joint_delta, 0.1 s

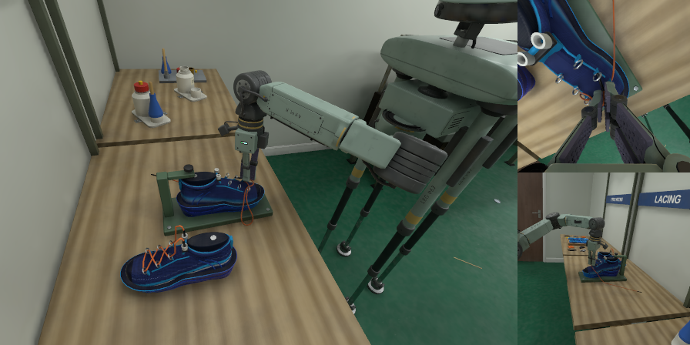R joints -39 114 80 103 69 99 -20, 680 -111 116, 4 11 -99, -72 -69 -10, 2. Torso joints 602. Base. Camera 954 359 577, -43 -64 -64, -87 48 10

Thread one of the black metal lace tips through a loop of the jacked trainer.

R520510511498524520570499 B500500500
